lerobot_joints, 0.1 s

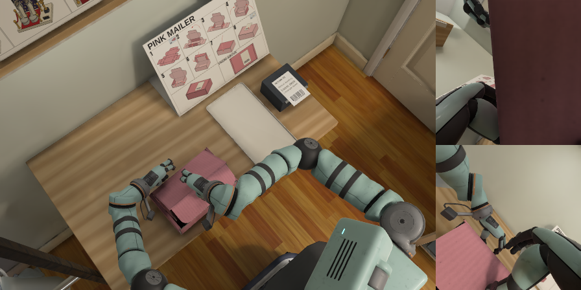R joints 89 16 -53 95 76 -126 117, 521 98 1036, 18 2 -98, 98 11 18, 61, tips 12 2 104, 18 76 105, 3 76 106. L joints 94 46 -110 55 2 60 56, 642 111 920, 11 -49 -86, -18 84 -50, 22, tips 13 -22 104, 17 -57 105, 3 -57 105. Torso joints 215. Base. Camera 217 257 2222, 28 -23 -93, -64 -77 0
{"right_j1.pos": 89.0, "right_j2.pos": 15.6, "right_j3.pos": -53.1, "right_j4.pos": 95.3, "right_j5.pos": 76.3, "right_j6.pos": -126.1, "right_j7.pos": 116.9, "right_grip.pos": 76, "right_thumb_x.pos": 12.3, "right_thumb_y.pos": 1.8, "right_thumb_z.pos": 104.3, "right_index_x.pos": 18.0, "right_index_y.pos": 75.5, "right_index_z.pos": 105.5, "right_middle_x.pos": 3.4, "right_middle_y.pos": 76.0, "right_middle_z.pos": 105.6, "left_j1.pos": 94.1, "left_j2.pos": 46.1, "left_j3.pos": -109.9, "left_j4.pos": 54.6, "left_j5.pos": 2.2, "left_j6.pos": 60.1, "left_j7.pos": 56.0, "left_grip.pos": 27, "left_thumb_x.pos": 12.7, "left_thumb_y.pos": -21.9, "left_thumb_z.pos": 104.3, "left_index_x.pos": 17.4, "left_index_y.pos": -56.7, "left_index_z.pos": 104.9, "left_middle_x.pos": 3.4, "left_middle_y.pos": -56.6, "left_middle_z.pos": 105.2, "t1.pos": 215.1, "forward.pos": 0.0, "left.pos": 0.0, "turn_left.pos": 0.0}

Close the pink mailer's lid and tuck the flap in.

{"right_j1.pos": 86.8, "right_j2.pos": 15.2, "right_j3.pos": -54.2, "right_j4.pos": 94.2, "right_j5.pos": 74.7, "right_j6.pos": -123.6, "right_j7.pos": 115.3, "right_grip.pos": 74, "right_thumb_x.pos": 12.4, "right_thumb_y.pos": 3.1, "right_thumb_z.pos": 104.6, "right_index_x.pos": 18.0, "right_index_y.pos": 75.4, "right_index_z.pos": 105.4, "right_middle_x.pos": 3.4, "right_middle_y.pos": 75.9, "right_middle_z.pos": 105.8, "left_j1.pos": 94.1, "left_j2.pos": 46.0, "left_j3.pos": -109.9, "left_j4.pos": 54.4, "left_j5.pos": 2.2, "left_j6.pos": 60.3, "left_j7.pos": 56.0, "left_grip.pos": 28, "left_thumb_x.pos": 12.8, "left_thumb_y.pos": -22.0, "left_thumb_z.pos": 104.3, "left_index_x.pos": 17.2, "left_index_y.pos": -57.4, "left_index_z.pos": 105.0, "left_middle_x.pos": 3.6, "left_middle_y.pos": -56.5, "left_middle_z.pos": 104.8, "t1.pos": 215.0, "forward.pos": 0.0, "left.pos": 0.0, "turn_left.pos": 0.0}
